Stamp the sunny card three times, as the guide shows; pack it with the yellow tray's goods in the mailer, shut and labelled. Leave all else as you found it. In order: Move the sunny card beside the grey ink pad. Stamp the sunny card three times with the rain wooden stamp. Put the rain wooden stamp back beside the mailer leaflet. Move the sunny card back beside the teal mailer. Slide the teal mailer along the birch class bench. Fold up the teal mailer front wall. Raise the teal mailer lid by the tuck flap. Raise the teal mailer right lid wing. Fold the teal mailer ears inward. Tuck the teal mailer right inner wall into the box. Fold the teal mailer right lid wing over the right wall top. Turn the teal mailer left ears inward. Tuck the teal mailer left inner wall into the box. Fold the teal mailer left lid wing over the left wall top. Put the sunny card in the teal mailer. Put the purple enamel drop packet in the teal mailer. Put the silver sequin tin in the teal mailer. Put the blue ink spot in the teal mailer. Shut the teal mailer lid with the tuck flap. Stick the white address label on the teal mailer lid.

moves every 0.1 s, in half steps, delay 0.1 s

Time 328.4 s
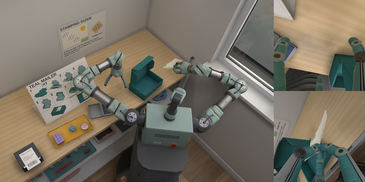C553 R608831555452563561541577452000t500496648i507506647m492507648e702805498 L505848528500600500507500600142t500582647i571459647m429459647e452806485

R394504438490488492500
R396512440488488492500
R398526440488488492500
R402536443488488492500
R406550445490486492500
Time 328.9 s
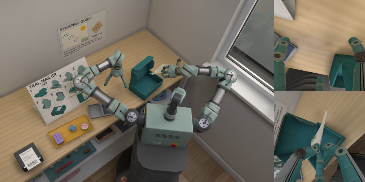C553 R584833542452571551551570450000t500496648i507506647m492507648e683796510 L505848528500600500507500600142t500582647i571459647m429459647e452806485

R416556451490488494500
R445544466494490496500e441510528
hold
R496502494500498500500
hold
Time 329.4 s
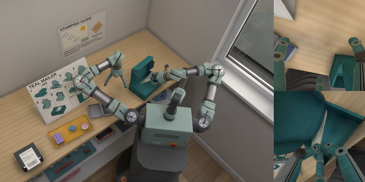C553 R568843533451577542558564450000t500496648i507506647m492507648e667797517 L504848528501600500507500600142t500582647i571459647m429459647e452806485

hold
R502498498
hold
R488514510498500496500
R463540533492500492500
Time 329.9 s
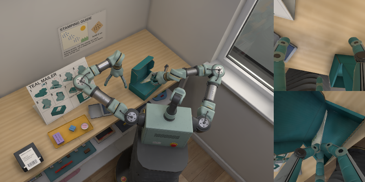C553 R568844533452577542558564450000t500496648i507506647m492507648e666797518 L505848528501600500507500600142t500582647i571459647m429459647e452806485

R449564542488500486500
R459574533488500486500
R481564517490500488500
R496548504494500492500
R504532496496500494500
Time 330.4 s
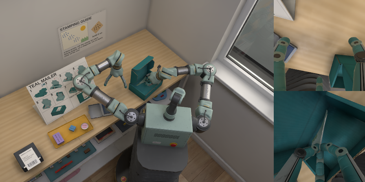C553 R561857539458584536563555445000t500496648i507506647m492507648e656802522 L504848528501600500507500600142t500582647i571459647m429459647e452806485

R510522490498500496500
R514520488496500496500
R515518485496500496500
R514516488
hold
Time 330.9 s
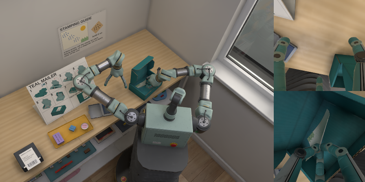C553 R563863537461586533565551444000t500495648i507506647m492507648e656805523 L505848528501600500507500600142t500582647i571459647m429459647e452806485

hold
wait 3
R504498498
hold
hold
hold
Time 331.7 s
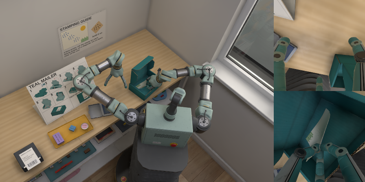C553 R564863537462586533565550444000t500495648i507506647m492507648e656806523 L505848528501600500507500600142t500582647i571459647m429459647e452806485

R502496498t500512494i489492493
Rt500506496i494495495m508493494
Rt500494498i503500498m498499497
Rt500486499i509504500m491503499
Rt500485499i510504500m490504499
Rt500488500i509504501
Rt500495500i504502501
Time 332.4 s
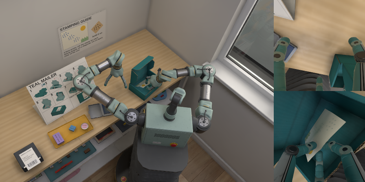C553 R564863537462586533565550444019t500482647i515509646m485509646e656805523 L505848528501600500507500600142t500582647i571459647m429459647e452806485

Rt500499500m499501500
Rt500501500
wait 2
R502496496
R506492494
R510484490
R515476485
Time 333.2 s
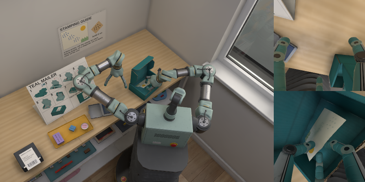C553 R564862536462586533565550444025t500480646i518510647m483510646e657805523 L504848528501600500507500600142t500582647i571459647m429459647e452806485

R521468481
R527458477
R537438469
R541424463
R531438471
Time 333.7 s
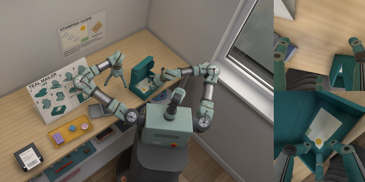C553 R569854532462586533565551444025t500480646i518510647m483510646e661800521 L505848528501600500507500600142t500582647i571459647m429459647e452806485

R517466483
hold
hold
hold
B499501500
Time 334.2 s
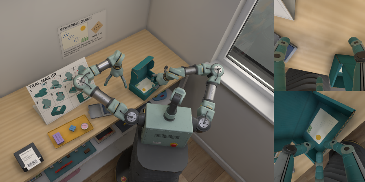C553 R572848530462586533565551444025t500480646i518510647m483510646e665795518 L504848528501600500507500600142t500582647i571459647m429459647e452806485

B494505506
B484512516
R496496494500500498500 B471521528
B460529537
R492494488 B452535545
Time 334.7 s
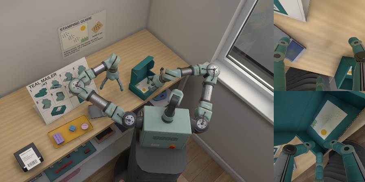C553 R562849522460586530568550447025t500480646i518510647m483510646e657795515 L495848517500600499502501600142t500582647i571459647m429459647e445806474

B448537549
R502500500 B448536549
B452533545
B460529538
B470522529
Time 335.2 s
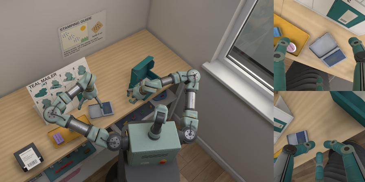C553 R528848492456587524576550459025t500480646i518510647m483510646e624795502 L462848476501600500485500599142t500582647i571459647m429459647e422806427

B482513517
B493507508
B498511509
B497521518
B494534529
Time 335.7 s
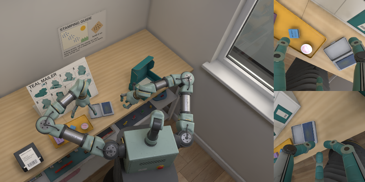C553 R519849484454587521578550462025t500480646i518510647m483510646e612796496 L454848465500600499480501598142t500582647i571459647m429459647e414806410

B491546538
B488555546
B487561551
B487563553
B487563553
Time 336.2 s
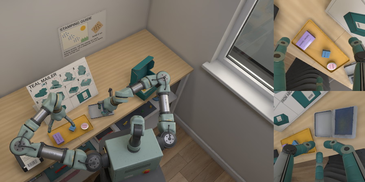C553 R480848465452587515583550475025t500480646i518510647m483510646e574795492 L419848436501600500466500594142t500582647i571459647m429459647e391806379

B487560551
B488555547
B490547540
B493536531
B495524520
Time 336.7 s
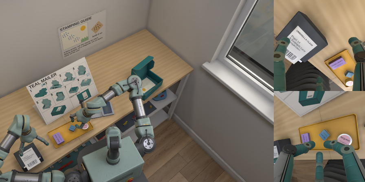C553 R444848439451587507586550489025t500480646i518510647m483510646e531795482 L388848401501600500451500587142t500582647i571459647m429459647e369806340

B498511510
hold
hold
hold
hold
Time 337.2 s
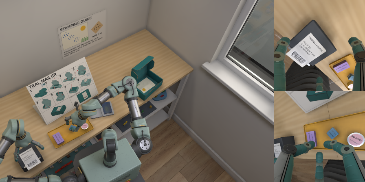C553 R440848436450587505586550491025t500480646i518510647m483510646e522795479 L385848397500600500449500586142t500582647i571459647m429459647e365805331

hold
hold
hold
hold
R492500498512478494500
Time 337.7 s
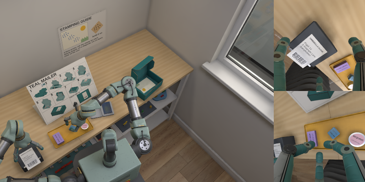C553 R439848436450587505586550491025t500480646i518510647m483510646e521795478 L384848396501600500449500586142t500582647i571459647m429459647e365806330

R480502497523454485500 L502498498
R470504495531436481500
R470504495531432479500
R472504497529430481500
R474504499527430481500
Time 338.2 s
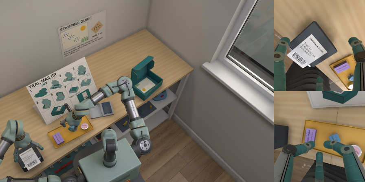C553 R434850435459591504587538531025t500480646i518510647m483510646e516792475 L384848396501600500449500586142t500582647i571459647m429459647e365806330

R474504499525428481500 L504496500
R472506497523428481500
R472506497521428481500
R472506497521428481500
R472504497519426481500
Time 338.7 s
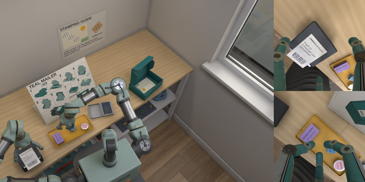C553 R428852435471596502561517577025t500480646i518510647m483510646e507788469 L384848396501600500449500586142t500582647i571459647m429459647e365806330

R472504497517426481500
R472504497513424482500
R472506497513424484500
R472506497511424484500
R472506497509424484500
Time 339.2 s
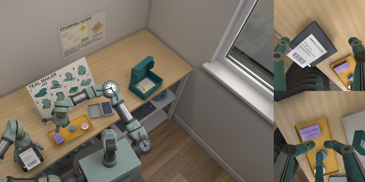C553 R421853434484599501511501599025t500480646i518510647m483510646e497787462 L384848396501600500449500586142t500582647i571459647m429459647e365806330

R472504497507424482500
R472504497505424484500
R472506497503424484500
R474506497501428484500
R482504499500448488500
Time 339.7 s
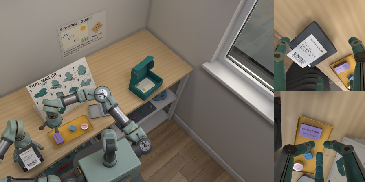C553 R415855434497600500456498590025t500480646i518510647m483510646e486789453 L384848396501600500449500586142t500582647i571459647m429459647e365806330

hold
hold
hold
hold
Rt500497499i497498500m502498500
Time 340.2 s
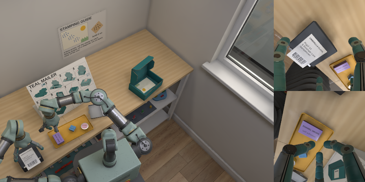C553 R413856434501600500441501581025t500480646i518510647m483510646e482790449 L384848396501600500449500586142t500582647i571459647m429459647e365806330

Rt500493501
Rt500492502i497498500m502498500
Rt500492502i497499499m503499500
Rt500492502i498499500
Rt500491502
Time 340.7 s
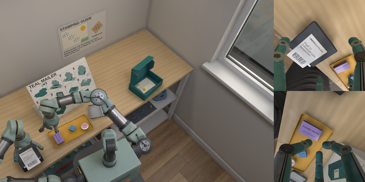C553 R413856433501600500441501581026t500471648i514508647m485508646e482790449 L384848396501600500449500586142t500582647i571459647m429459647e365806330

Rt500491501
Rt500491501
Rt500491501
Rt500491501
Rt500491500
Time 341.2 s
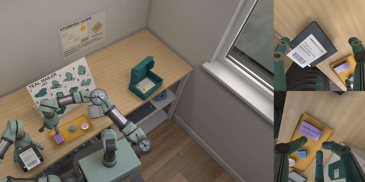C553 R413856433501600500441501581034t500456650i513508647m487508646e482790449 L384848396501600500449500586142t500582647i571459647m429459647e365806330

Rt500491500
Rt500491500
R502504500t500486499
R500540502t500486498
R500578504t500486498
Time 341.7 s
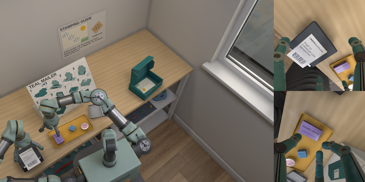C553 R413857434501600500441501581046t500439650i513508647m487508646e482791450 L384848396501600500449500586142t500582647i571459647m429459647e365806330

R500590502t500489498
R502572502t500492499
R504546496t500493499
R508528492t500494499
R508514492t500494499
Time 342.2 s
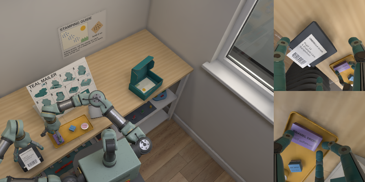C553 R413872434501600499441501581054t500426648i513508647m487508646e480799452 L384848396501600500449500586142t500582647i571459647m429459647e365806330

R508510494t500494499
R504508498502498502500t500494499
Rt500495499
Rt500495499
R504504498t500505501
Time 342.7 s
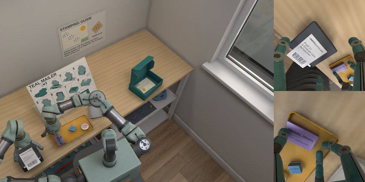C553 R413872433501600498441503580062t500415645i513508647m487508646e480800453 L384848396501600500449500586142t500582647i571459647m429459647e365806330

Rt500506501
hold
hold
hold
Rt500505501
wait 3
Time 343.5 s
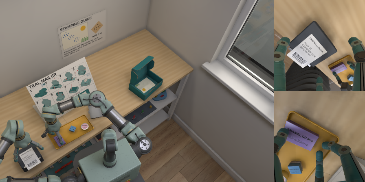C553 R413873433501600498441502580060t500417644i513508647m487508646e480800453 L384848396501600500449500586142t500582647i571459647m429459647e365806330

Rt500505501
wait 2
R502490502t500505501
R504476500
R508456492
R513444482t500502500
R513454482
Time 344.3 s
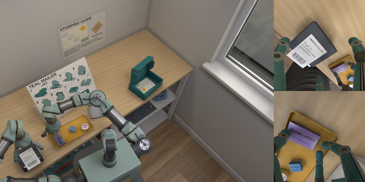C553 R414870433501600499440501580057t500421644i513508647m487508646e480798453 L384848396501600500449500586142t500582647i571459647m429459647e365806330

R512474490
hold
hold
hold
Rt500506504
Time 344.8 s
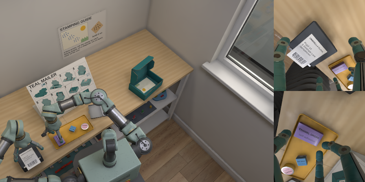C553 R415864431500600500440501580057t500422644i513508647m487508646e482794452 L384848396501600500449500586142t500582647i571459647m429459647e365806330

hold
Rt500504503
Rt500498501
Rt500496500
Rt500495499
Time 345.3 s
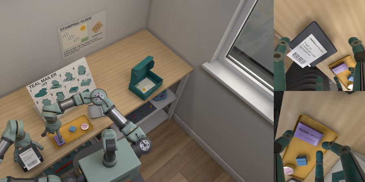C553 R415864431500600500440501580054t500426648i513508647m487508646e482794452 L384848396501600500449500586142t500582647i571459647m429459647e365806330

Rt500494499
hold
Rt500495499
Rt500495498
Rt500494498
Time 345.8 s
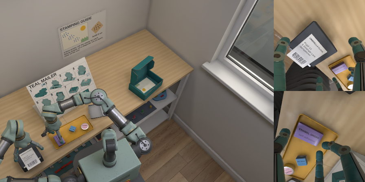C553 R415864431500600500440501580060t500418646i513508647m487508646e482794452 L384848396501600500449500586142t500582647i571459647m429459647e365806330

hold
Rt500496499
Rt500496499
Rt500492496
Rt500491495
Rt500492495
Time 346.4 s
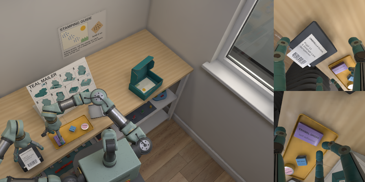C553 R415864431500600500440501580066t500409643i513508647m487508646e482794452 L384848396501600500449500586142t500582647i571459647m429459647e365806330

hold
hold
Rt500499499
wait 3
R494524508500498500500
R487550518500496500500
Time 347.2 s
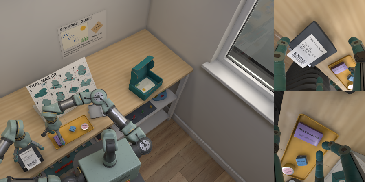C553 R415864431500600500440501580071t500400638i513508647m487508646e482794452 L384848396501600500449500586142t500582647i571459647m429459647e365806330

R487558518
R492542510
R500520502
hold
hold
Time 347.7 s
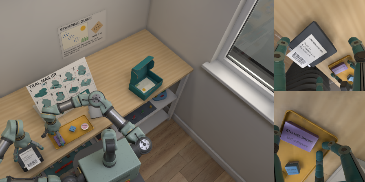C553 R412874433501600499439501579071t500400638i513508647m487508646e479801453 L384848396501600500449500586142t500582647i571459647m429459647e365806330

hold
hold
Rt500511506
hold
Rt500511506
